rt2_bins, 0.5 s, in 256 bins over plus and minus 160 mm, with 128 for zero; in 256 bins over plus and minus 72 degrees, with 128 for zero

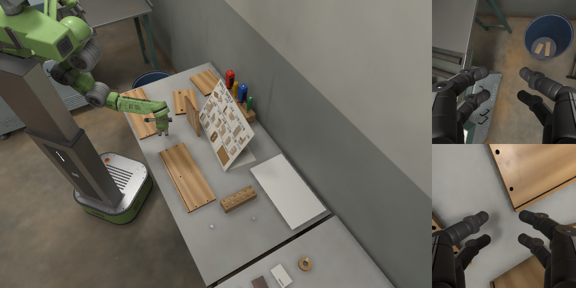R 187 -424 81, 22 20 -95, 86 42 29, 39, tips 18 -28 146, 18 28 146, -18 28 147, -18 -28 146. L 598 289 414, 49 9 -87, -45 -83 -34, 40, tips 18 28 147, 18 -28 147, -18 -27 147, -18 28 147. Base. Camera -666 -1064 1389, 54 20 -82, 35 -94 0

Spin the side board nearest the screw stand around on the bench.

0 128 128 128 128 128 128 0 128 82 123 128 174 123 128 174 123 128 82 123 128 128 128 128 128 128 174 128 128 128 128 128 128 128 128 128 128 128 128 128 128 128
